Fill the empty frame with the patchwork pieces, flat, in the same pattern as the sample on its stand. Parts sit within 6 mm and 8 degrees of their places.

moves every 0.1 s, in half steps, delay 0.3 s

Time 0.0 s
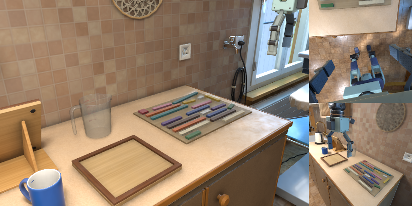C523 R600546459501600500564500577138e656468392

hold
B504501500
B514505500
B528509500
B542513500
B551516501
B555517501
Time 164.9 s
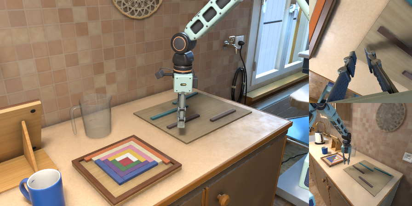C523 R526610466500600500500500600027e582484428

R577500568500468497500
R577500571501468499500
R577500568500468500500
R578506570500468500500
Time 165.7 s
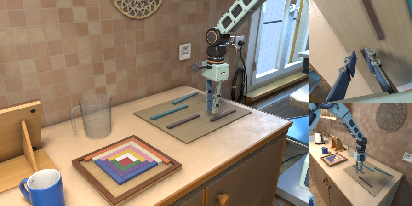C523 R560610496500600499454501589027e599482442

R535520530501486499500
R522512518501492499500
R509504508
hold
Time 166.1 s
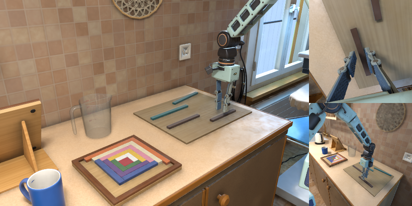C523 R572615507500600499439501579027e605486451

R500500500
hold
R500506500
R499516499
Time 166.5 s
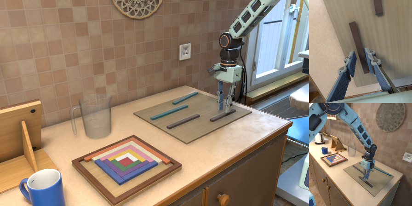C523 R574616508500600499437501578027e606487453

R499522499
R500520500
R500516500
R500510500501500501500
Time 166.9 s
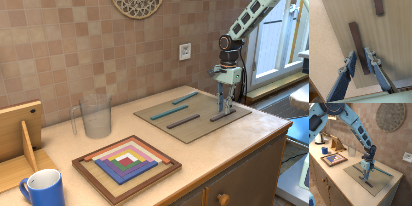C523 R574619508500600499437501578027e606488453

hold
hold
hold
hold
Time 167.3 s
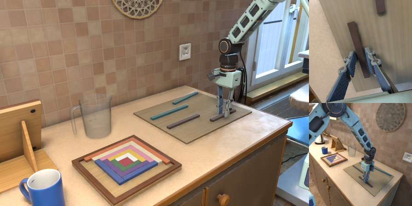C523 R574622508500600499437500578027e605489455

R500502500500500500487
hold
R500500500
hold
hold
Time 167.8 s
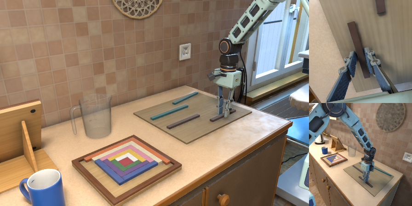C523 R574622508500600500437500578021e605489455

R500500500500500500495
R499490499
R499472499
R492456488
R476450470
R457454449
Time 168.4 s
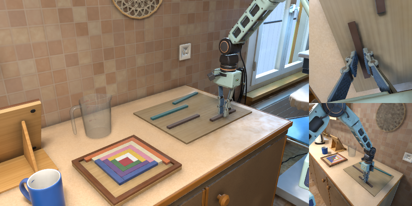C523 R574621508500600500437500578017e606489454

R446466433499498499500
R439478423
R434490420
R432496418
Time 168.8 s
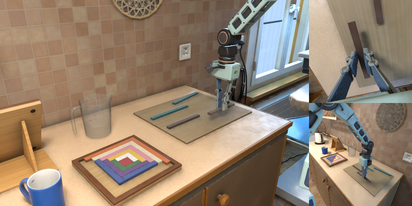C523 R569611502499600500438500578017e606483447

R435500421
R434500420499498501500
R435500421
R435500421
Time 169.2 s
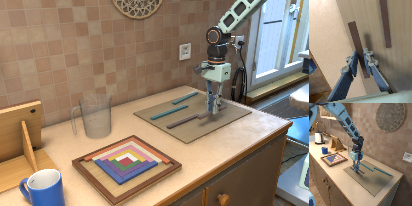C523 R555608485500600500437500578017e601479438

R434500417
R434500417
R434500420500498500500e464504468
R435500421
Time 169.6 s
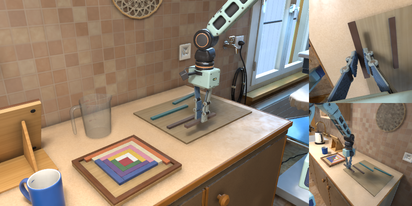C523 R541608468500600500436500577017e595479432

R434500417
R435500418
R436500423
R435500421499498501500
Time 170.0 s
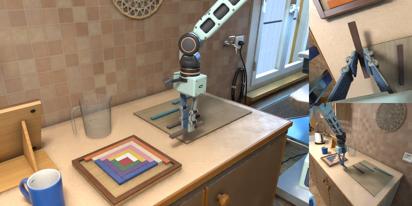C523 R527608450501600500436500577017e587480426

R435502418
R435506418
R436512420
R440520427
